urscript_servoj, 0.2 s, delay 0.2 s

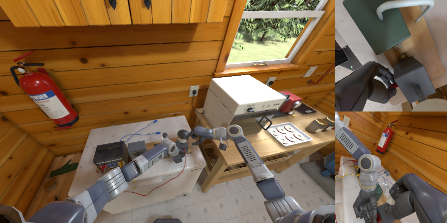R joints 58 39 -68 77 93 -67 -58, 506 -139 239, 1 45 -89, 51 77 39, 14, tips 15 27 124, 15 68 125, 7 44 74, -10 40 66, -21 39 59. L joints -6 38 -55 47 43 -52 151, 523 -113 66, 33 -81 -49, 16 -46 87, 6, tips 13 -37 124, 24 -59 126, 5 -57 125, -10 -42 56, -22 -42 51. Torso joints 810. Base. Head 0 42. Camera 116 -2 828, 74 0 -67, 0 -100 0
servoj([1.0064, 0.6819, -1.1862, 1.3504, 1.6213, -1.1734, -1.0105]) # right
rq_move(217) # right
set_thumb([0.015, 0.027, 0.124]) # right
set_index([0.015, 0.068, 0.125]) # right
set_middle([0.007, 0.044, 0.074]) # right
set_ring([-0.010, 0.040, 0.066]) # right
set_little([-0.021, 0.039, 0.059]) # right
servoj([-0.0993, 0.6613, -0.9640, 0.8170, 0.7422, -0.8995, 2.6271]) # left
rq_move(239) # left
set_thumb([0.013, -0.037, 0.124]) # left
set_index([0.024, -0.059, 0.126]) # left
set_middle([0.005, -0.057, 0.125]) # left
set_ring([-0.010, -0.042, 0.056]) # left
set_little([-0.022, -0.042, 0.051]) # left
set_torso([0.810])
set_base([0.000, 0.000, 0.0000])
set_head([-0.0016, 0.7325])

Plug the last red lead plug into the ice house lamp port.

servoj([1.0043, 0.6828, -1.1858, 1.3492, 1.6215, -1.1727, -1.0104]) # right
set_thumb([0.015, 0.026, 0.124]) # right
set_middle([0.006, 0.044, 0.073]) # right
set_little([-0.021, 0.039, 0.060]) # right
servoj([-0.0983, 0.6636, -0.9628, 0.8173, 0.7410, -0.8989, 2.6261]) # left
rq_move(210) # left
set_thumb([0.015, -0.029, 0.123]) # left
set_index([0.024, -0.065, 0.125]) # left
set_middle([0.006, -0.066, 0.125]) # left
set_ring([-0.010, -0.040, 0.064]) # left
set_little([-0.021, -0.039, 0.057]) # left
set_base([0.000, 0.000, -0.0004])
set_head([0.0000, 0.7321])
